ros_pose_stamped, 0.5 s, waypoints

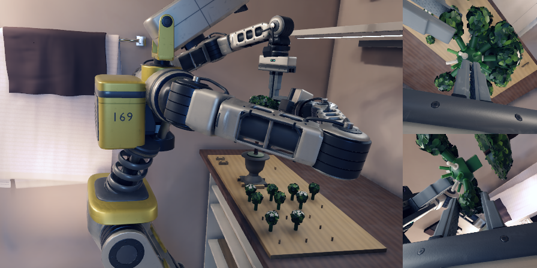R 397 16 1095, -10 99 -5, -35 -8 -93, 34. L 427 74 1122, 0 0 -100, -40 92 0, 4. Base. Camera -163 -886 1255, 33 91 -25, 94 -33 6
right_pose: {position: {x: 0.3971, y: 0.0163, z: 1.0949}, orientation: {x: -0.718, y: 0.097, z: 0.157, w: 0.671}}
right_gripper: {position: 0.0336}
left_pose: {position: {x: 0.4266, y: 0.0742, z: 1.1217}, orientation: {x: -0.202, y: 0.979, z: -0.001, w: 0.001}}
left_gripper: {position: 0.0038}
base: {forward: 0.0000, left: 0.0000, turn_left: 0.000}

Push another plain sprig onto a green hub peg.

right_pose: {position: {x: 0.3919, y: -0.0072, z: 1.0967}, orientation: {x: -0.718, y: 0.097, z: 0.156, w: 0.671}}
right_gripper: {position: 0.0416}
left_pose: {position: {x: 0.4264, y: 0.0745, z: 1.1221}, orientation: {x: -0.202, y: 0.979, z: -0.001, w: 0.001}}
left_gripper: {position: 0.0000}
base: {forward: 0.0001, left: 0.0000, turn_left: -0.001}
